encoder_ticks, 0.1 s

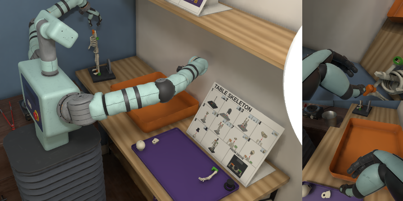R joints 96 47 -89 54 -80 115 107, 509 -176 233, -61 -16 -77, 21 91 -35, 25, tips 13 20 105, 18 58 106, 3 58 105. L joints 62 95 -37 71 121 -89 7, 495 577 344, -1 18 -98, -98 17 4, 27, tips 13 -19 104, 17 -59 105, 4 -59 105. Torso joints 293. Base. Camera -274 -1128 1059, 47 67 -57, 82 -57 2
3142,2580,1039,2667,1136,3359,3270,25,13,20,105,18,58,106,3,58,105,2758,3132,1626,2853,3429,1035,2133,27,13,-19,104,17,-59,105,4,-59,105,293,0,0,2048

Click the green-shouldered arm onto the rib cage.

3090,2673,1076,2733,1167,3312,3187,25,13,20,105,18,58,106,3,58,105,2798,3120,1620,2918,3409,1002,2231,27,13,-20,104,17,-60,105,4,-59,105,293,0,0,2048
